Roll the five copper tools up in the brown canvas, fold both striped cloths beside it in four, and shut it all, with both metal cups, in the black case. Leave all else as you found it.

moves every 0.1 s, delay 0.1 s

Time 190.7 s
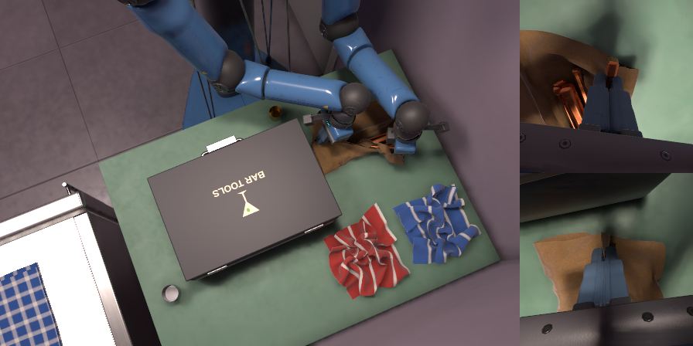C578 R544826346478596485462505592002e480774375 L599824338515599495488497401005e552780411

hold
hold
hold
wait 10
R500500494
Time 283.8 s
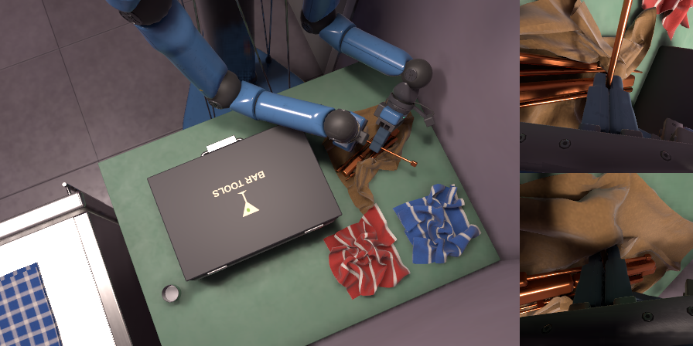C578 R570826348537591516544467583007e477792370 L580822338467569436447430451005e542799427

Re498492501 Le499491501
Re498489501 L500500501e498488501
R500500500 L500500501e498490501
hold
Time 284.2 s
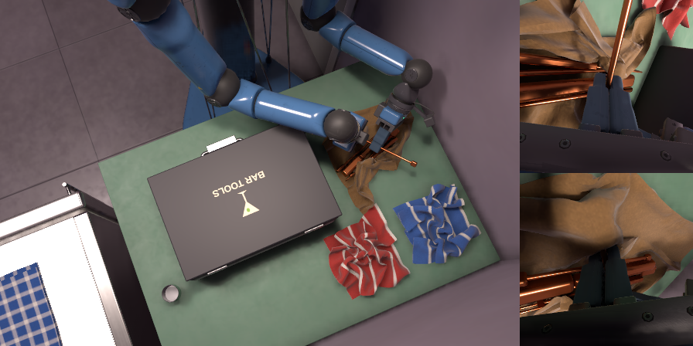C578 R570826348537591516544467583007e477788370 L580821338467569436447430451005e541795428

hold
hold
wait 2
R500499500 L499499501500500500510
L499499501500500500504
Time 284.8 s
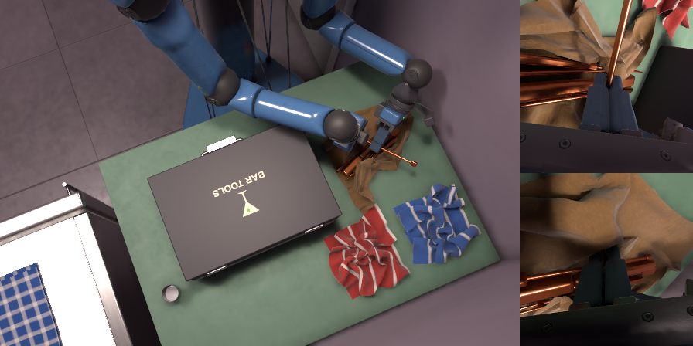C578 R570826348537591516544467583007e477788370 L580821338467569436448430451005e541795428

L500500500500501500511
L500500500
hold
hold
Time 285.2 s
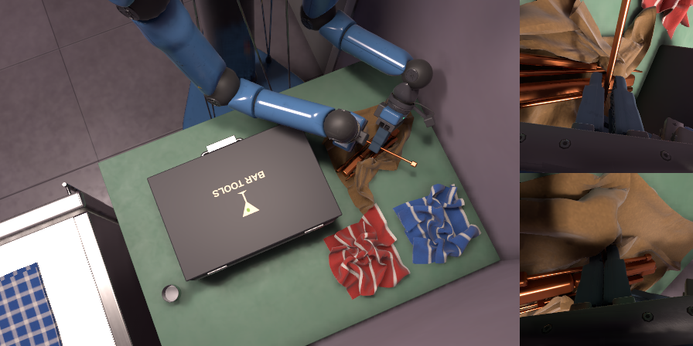C578 R570826348537591516545467583006e477788370 L580822338466569436447430452016e541795428

L500499501
L502494504500498500500
R500500500500500500490 L505489509500497500500
L506487512500497500500
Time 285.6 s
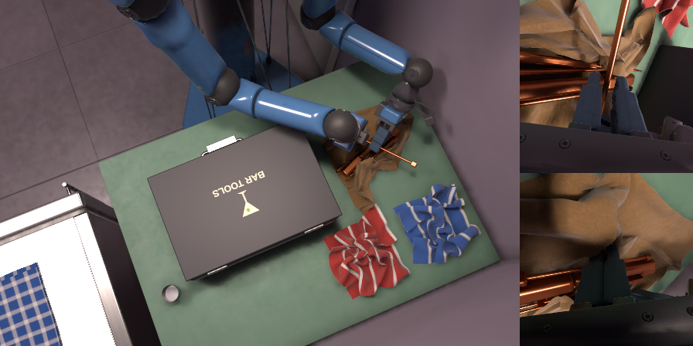C578 R570826348537591516545467583006e477788370 L581820339468569436448430451016e540795428

L507486512500496500503
L506491511503493501500
L504497510507490501506
L503500509509488501500
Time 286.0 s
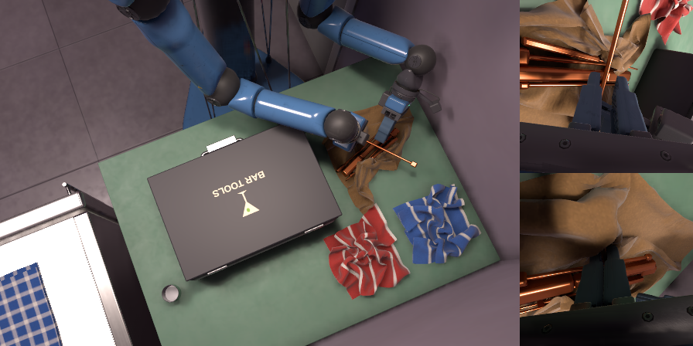C578 R571826348537591516545467583005e477788370 L584815344473571435453432444021e538794429

L503501510509487501500
L503501510509487501500
L503501510509487501505
L503500510510487501500
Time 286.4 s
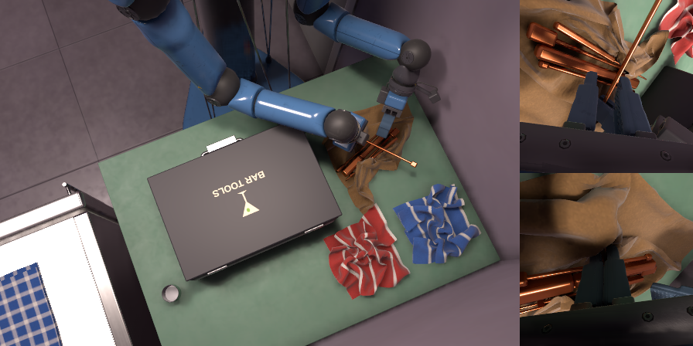C578 R570826348537591516545467583005e477788370 L585816349484580442467440427027e536794432

L503500511510487501503
L504500511509487501500
L503501511509488501503
L502501510509488501500
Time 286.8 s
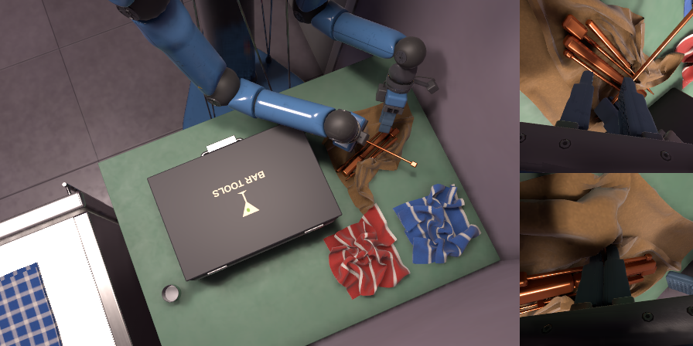C578 R570826348537591516545467583005e477788370 L587816354494587452484451414033e536794433

L503500510509487501500
L503500511509487501500
L502500511509487501505
L502499511509487501500
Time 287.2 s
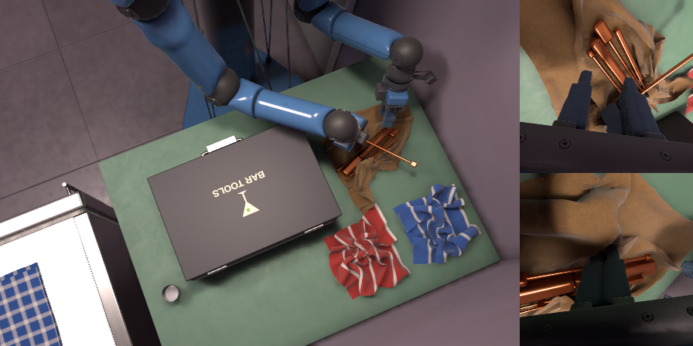C578 R570826348537591516545467583005e477788370 L588816358501593464503464407038e537794432

L502499511509488501500
L502500507507492500500
L501500503503497500500
L500500501
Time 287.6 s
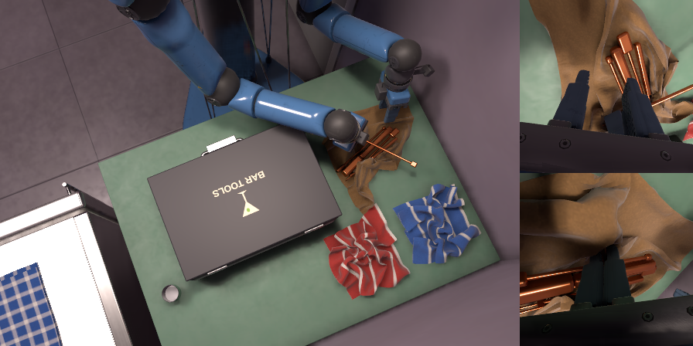C578 R570826348537591516545467583005e477788370 L589816362505597475517474405038e539794431

hold
hold
L500501500
Re498494501 Le498493503
Re497489501 Le496487505
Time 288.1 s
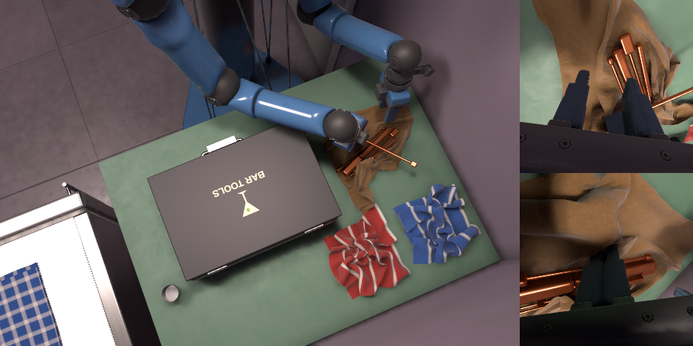C578 R570826348537591516545467583005e477787370 L589816362505597475517474405038e538793431

Re497486501 Le495483506
R499501501e497485501 Le495482506
Re497484501 Le495482505
Re498485501 Le496483505
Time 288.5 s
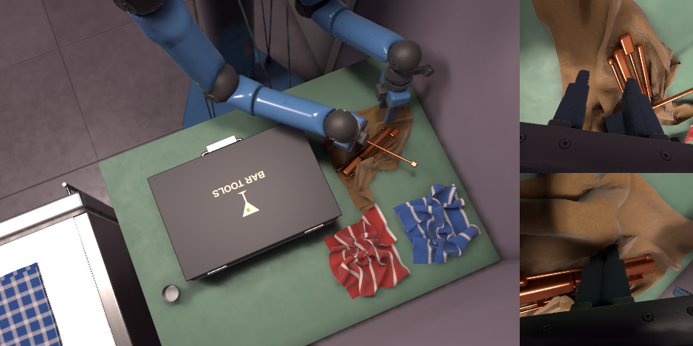C578 R570826348537591516545467583005e476780371 L589816362504597475517474405038e536786434

R500499500e498486501 Le497485504
Re499489500 L499499500e498488503
Le499493501
hold
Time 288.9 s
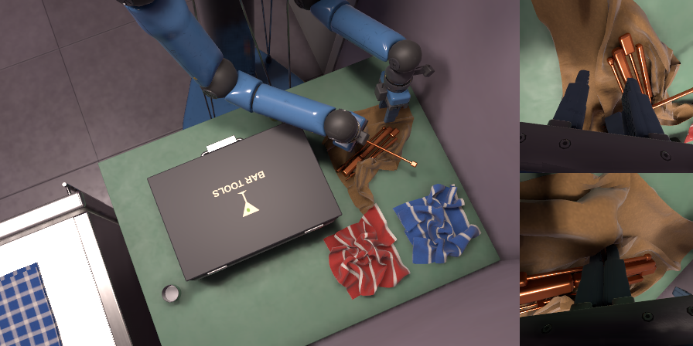C578 R570826348537591516545467583005e475775371 L589816362504597475517474405038e535780435

hold
hold
hold
R497499498 L497504499502496504500
R494499496 L493509498504491508500
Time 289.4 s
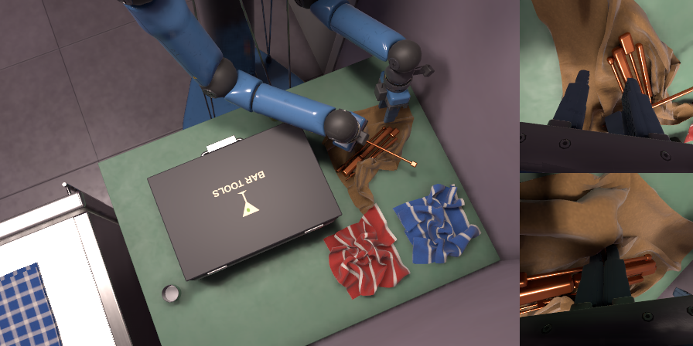C578 R570826348537591516545467583005e475775371 L589816362504597475518475405038e536781434

R494500495 L491510497505490510500
R495500496 L491510497505490510500
R497499498 L492510497505490510500
R499499499 L491510498505490509497
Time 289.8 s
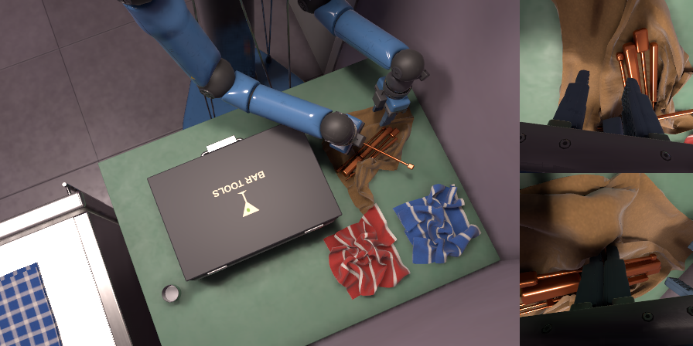C578 R568826346537591516545467583005e474776371 L585821361493598482536486408038e539781431

L491509497504490509500
L492509497504490509497
L494509498503494506497
L496509498
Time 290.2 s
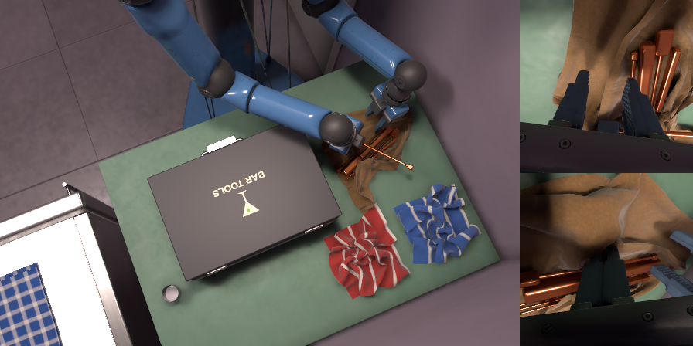C578 R568826346537591516545467583005e474776371 L581826359482597487550498414035e542781428

L497510499
L496510500
L496509499
L497508499500500500496
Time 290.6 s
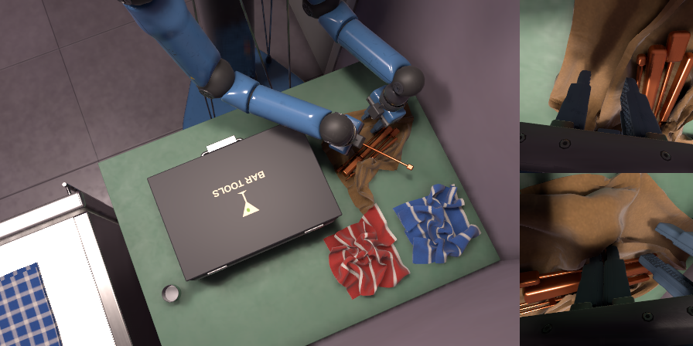C578 R568826346537591516545467583005e474776371 L580830359481597487551498414035e541781429

L499505498
L501501497500500500494
L502499497
L502499498500500500494
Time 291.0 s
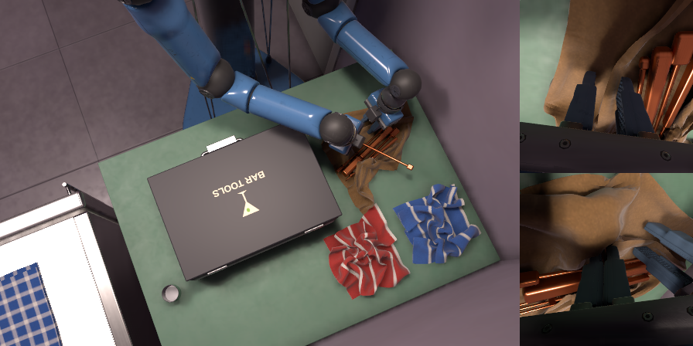C578 R568826346537591516545467583005e474776371 L579832358481597487551499414025e542781428

L501500498
L501500497499500500494
L502499497
L502499497500500499494
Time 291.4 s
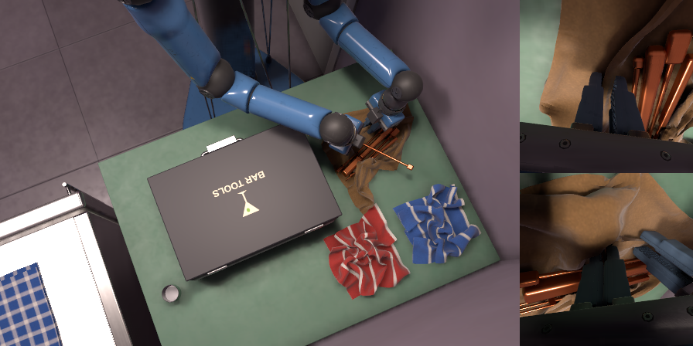C578 R568826346537591516545467583005e474776371 L580832357481597487551498414013e542781427

L502500496500500499494
L502500496500500500500
hold
hold
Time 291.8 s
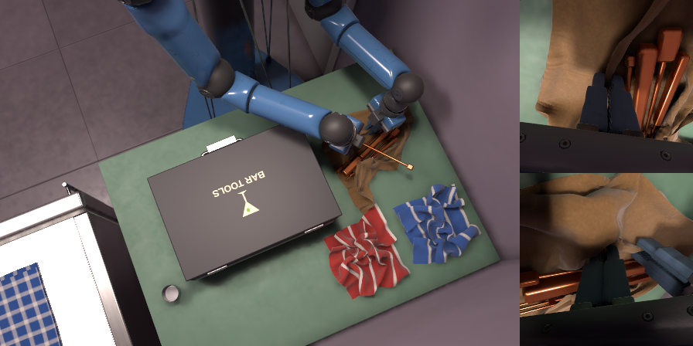C578 R568826346537591516545467583005e474776371 L581832355482597487551498414007e543782426

L500500500
hold
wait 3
R496499498498502501500 L501498501501495499500
R492498496496504503500 L502497503502489498500
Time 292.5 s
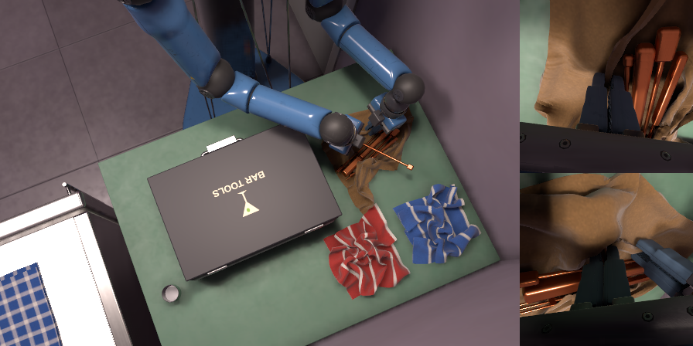C578 R567826346537592515546468583005e473776371 L581832355483598487553498415007e543782426

R490498495496504504500 L501497503502487498500
R490498495496504504500 L502497503502487498500
R491498495495505503500 L502497503502488498495
R491498495495505504500 L501497503502488498500
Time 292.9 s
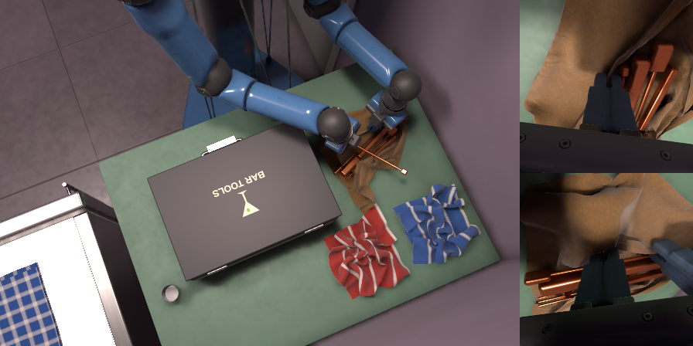C578 R563825344533594506553476581005e471777373 L582830357488598487569499427004e542781428

R491498496496504504500 L501496503502488498500
R491498496496504504500 L502497503502488498500
R490499496496504504500 L503498503502488498500
R490499496496504505500 L504498503502488498500
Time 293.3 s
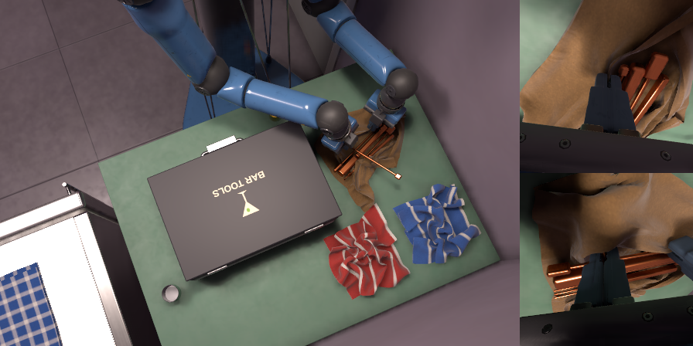C578 R560824342528596498560484579005e470777374 L582829358493599488581499441002e541781430

R491498496495504506500 L503499503502488498500
R492498496495504505500 L503499503502488498500
R493498497496504505500 L503499503502488498500
R492498497496504505500 L503499503503489499500
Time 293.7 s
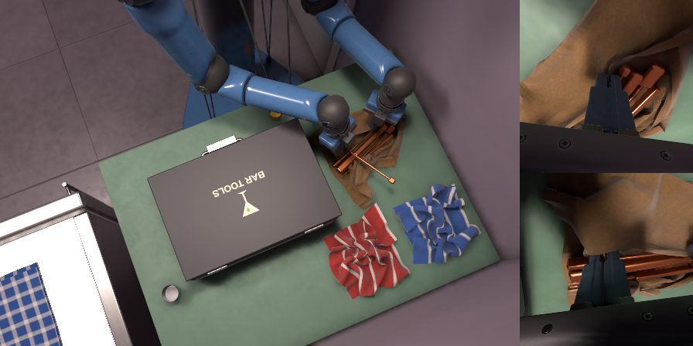C578 R557824341521597490566493575005e471777375 L583829359496599490590499456002e541781430

R491498496495504506500 L503499503503489499500
R491498496495504506500 L503499503502488498500
R490499496496504506500 L504499503503488498500
R492498497496503505500 L503499503503489499500
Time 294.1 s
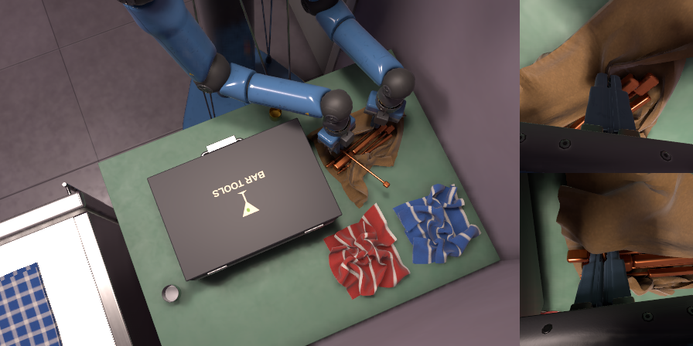C578 R554823339513598483571503571005e471777375 L584828360499600493596499472002e541781430

R494499498497502503500 L503500502502493499500
L501500501500497499500
L501500501500499499500
hold
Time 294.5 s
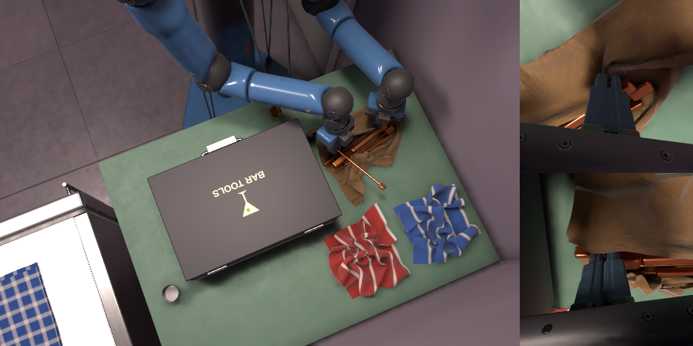C578 R553823338510597480572507569005e471777376 L584828360500600494598498479002e541781430

hold
L504499502
R500499500 L507499505501500499500
L508499506
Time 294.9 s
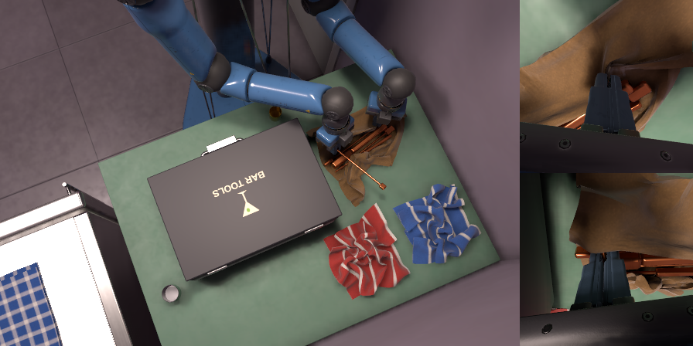C578 R553823338511597480572506569005e472777376 L586828361500600495598498478002e541781430

R499498500 L509500507501500498500
L509500507
L509499507501499498500
R498499500 L510499507
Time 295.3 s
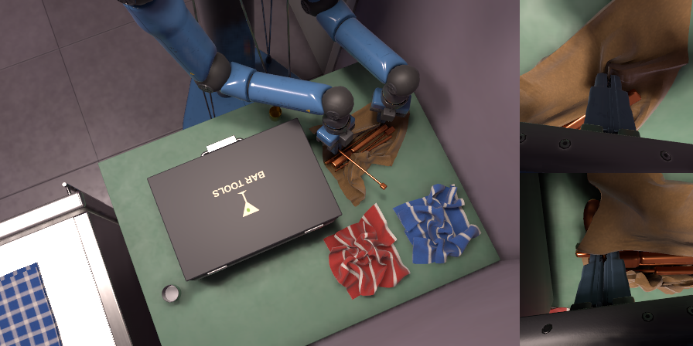C578 R553822338511597480572507569005e472777376 L589828364502600495598497478002e541781430

L509499506501500499500
R499499500 L509499506502500499500
R499498500 L509500506
L509500506501499498500
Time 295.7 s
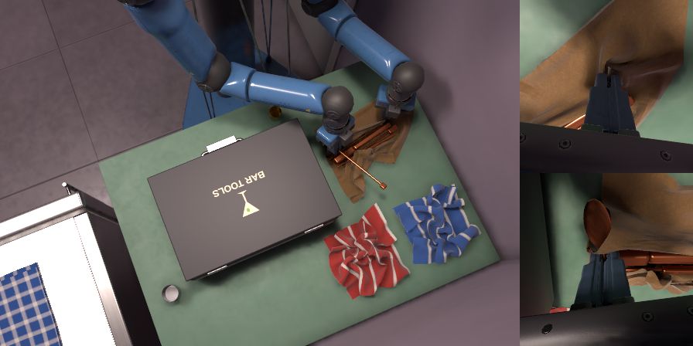C578 R553822339511597480572507569005e472777376 L593828366503600497597497478002e541781429

L509499507
R500499500 L508499507501500499500
R500498500 L507499506501500499500
L504499503
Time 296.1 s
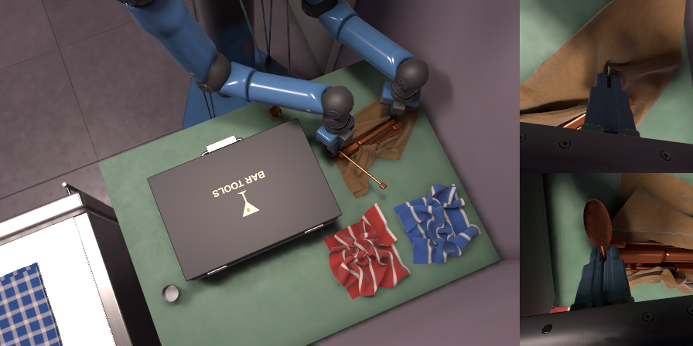C578 R553821338510597480572507569005e472777375 L596828369505600498598495479002e541781429

hold
hold
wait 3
L497501501500507499500
L494502502500514499500
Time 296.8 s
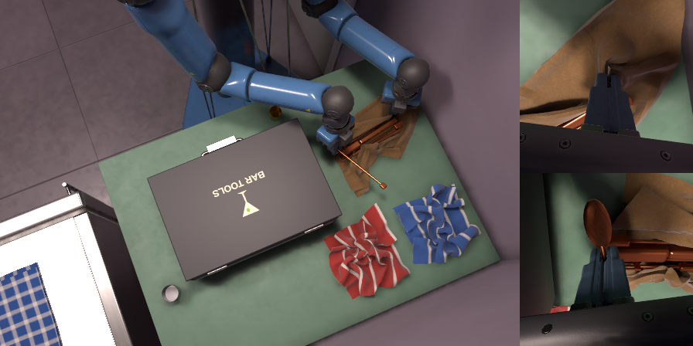C578 R553821338510597480572507569005e472777375 L597828369505600498597495477002e540781429

L492502502500516500500
L492502502500516500500
L492502502499516499500
L492502502499516499500
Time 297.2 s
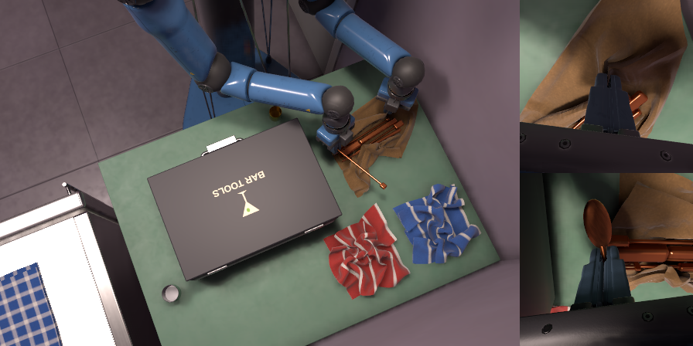C578 R553821338510597480572507569005e472777375 L593829370505600497589494454002e538781432

L492502503500516500500
L492502502500516500500
L492502502499516499500
L492502502499516499500
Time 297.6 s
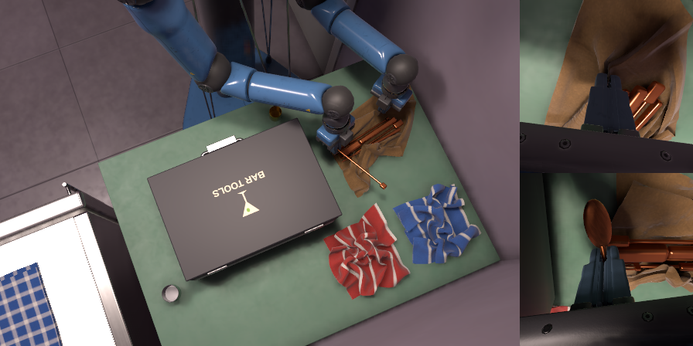C578 R553821338510597480572507569005e472777375 L590830371505600495574493434002e535780436

L492502502500516500500
L492502503500516500500
L492502502499516499500
R500500500500499500500 L493501502499515499510
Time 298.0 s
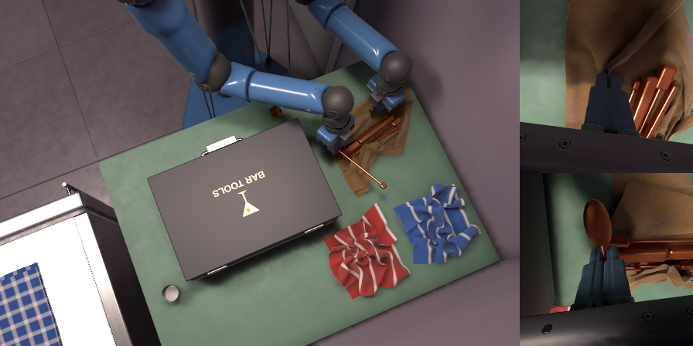C578 R553821338510597480572507569005e472777375 L586831372504600493556492417002e533780439

R502499500501493501500 L495501501500509500505
R504498500502488501500 L498501501500503500506
R505498500503486501500 L500500500
R506499499503485501500
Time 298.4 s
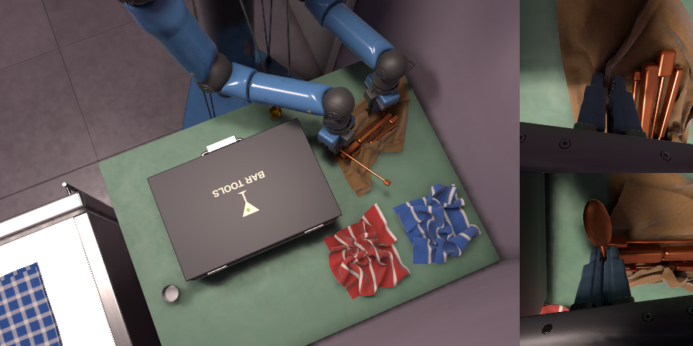C578 R554821339512598483562506578005e473776374 L585831372504600492546491411012e533779440

R506498499502485500500
R505498500502485500500 L500500500500500500507
R505498500502485501500
R505498500503485501500 L500500500500500500504
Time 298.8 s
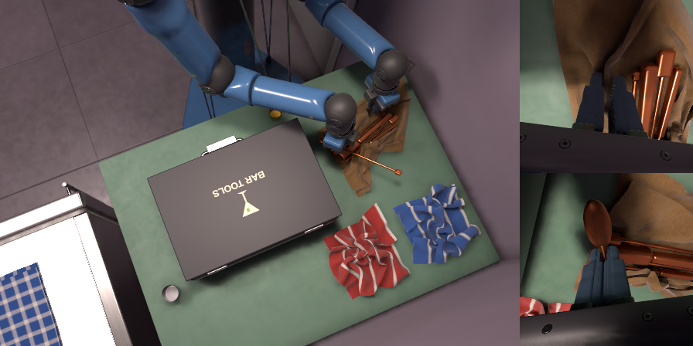C578 R556820338514599490542503591005e475775373 L585831372504600492546491411012e533779440

R505498500503485501500
R505498500502485501500 L500498500
R504499500501485501500 L501493501
R504500499500485501500 L502488503499502499503
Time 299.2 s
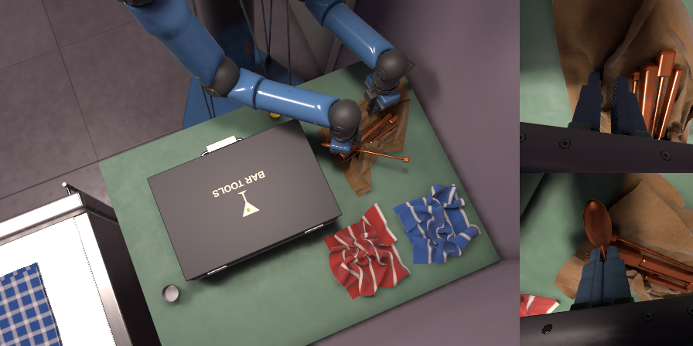C578 R558820338513599497520500598005e478774371 L585830372504600492546491411016e533779439

R504500499500485502500 L503485503498503499500
R503500500500485503500 L503485503498502499500
R504500500499484502500 L503485502498502499500
R504500500499484502500 L502485502498502499504
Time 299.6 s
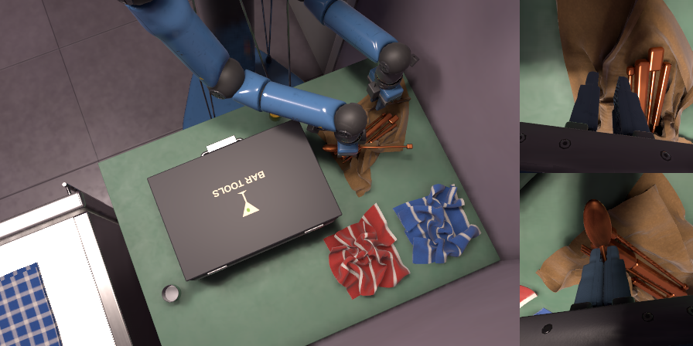C578 R560820338511599500496501600005e481772369 L586824374505599489542488410019e531779440

R503500499500485502500 L502485502498502499500
R503500499500485502500 L502485502498502499500
R504500499500485502500 L503486503498502499500
R504499499499485502500 L503487503498502499500
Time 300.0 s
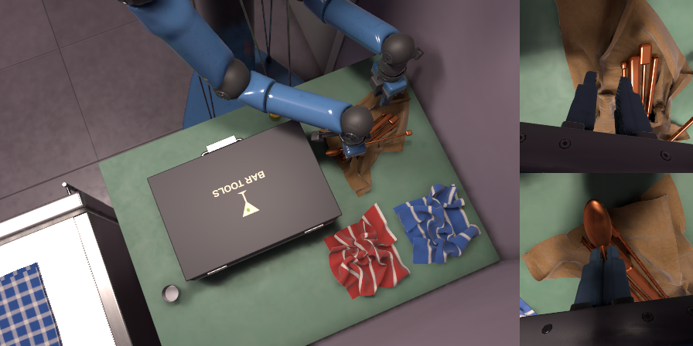C578 R562820338507600501472501596005e485770368 L587817374507599485539484409023e530779440

R502499500499491502500 L501492501
L500497500
hold
hold
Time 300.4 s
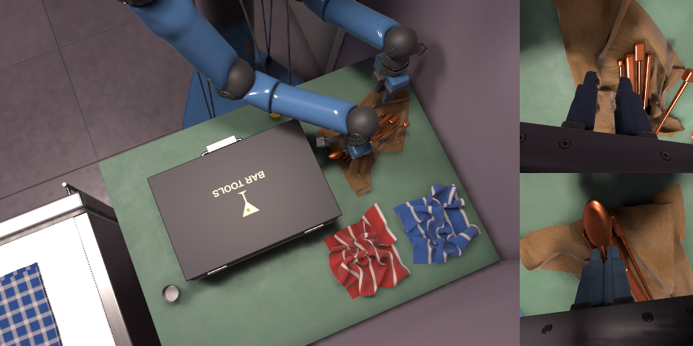C578 R563820338505600501462501592005e486770367 L588814375507598484538482409023e530779439

R502502501500495501500
R504503502499490502500
R505503503498488503500
R505504503498488503500
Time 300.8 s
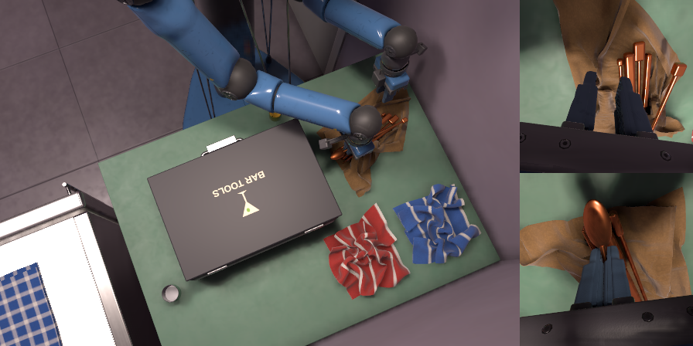C578 R564822338502600500450501587005e489768367 L588814375507598484538482409023e530779439

R505504502498489503500
R505503502498490503500
R503505502498493503500
R502508501498498502500
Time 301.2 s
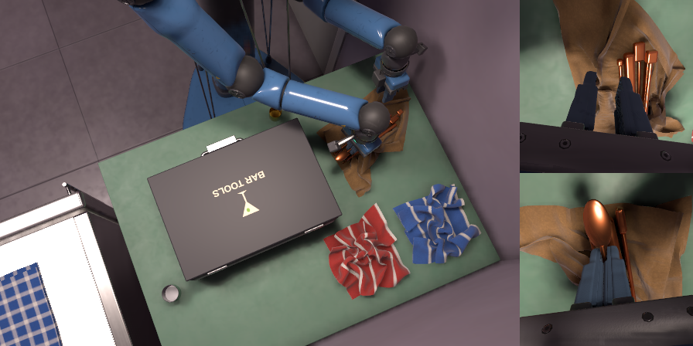C578 R566824339497600497438500579005e492766368 L588814375507598484538482409023e530779439

R501509500498500501500
R500508500499500501510 L500500499500501500503
R500505500500500501504 L503500492501501501500
R500501500500500500511 L507499485502500501505
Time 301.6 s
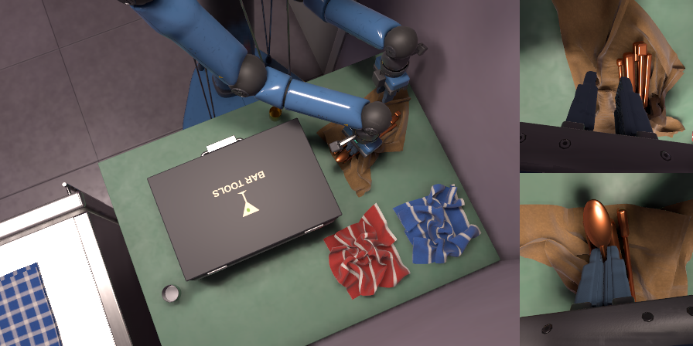C578 R566827339495600496438500579012e494765368 L588815374506599484537483409023e532779438

L509499481502500501500
R500499500 L509500480502500501500
R500492500 L509500481502500501500
R500484500 L509499481502500501503
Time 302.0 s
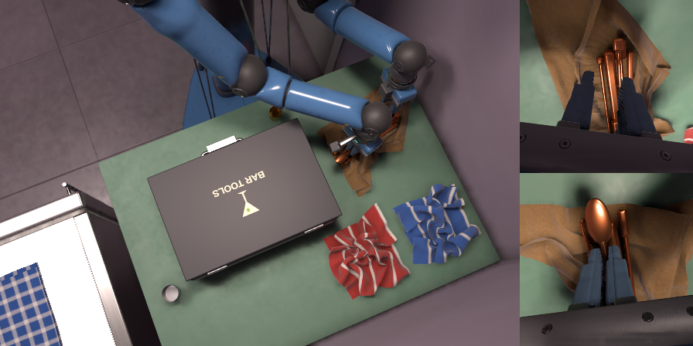C578 R566826339495600496438500579016e493766368 L592815365505599488538487408028e540781430

R500480500 L509499482
R500481498500501501508 L508499482502500500500
R501487487499505501500 L508499481502500501500
R503493475499510501508 L509500480502500501503
